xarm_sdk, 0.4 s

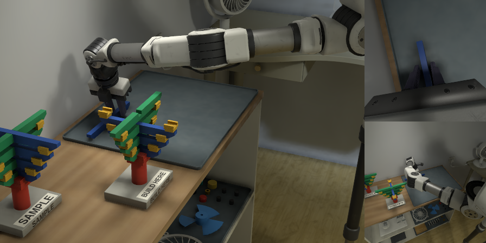R 845 -223 24, -14 -35 -93, -92 39 0, 28. Base. Camera 647 1374 814, 0 -89 -46, -100 -1 1
arm.set_servo_cartesian([845.1, -222.6, 24.4, -179.9, -22.0, -112.9])
arm.set_gripper_position(215)
base.move(0.0, 0.0, 0.0)

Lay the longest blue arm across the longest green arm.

arm.set_servo_cartesian([844.9, -222.6, 25.5, -179.9, -22.0, -112.9])
arm.set_gripper_position(0)
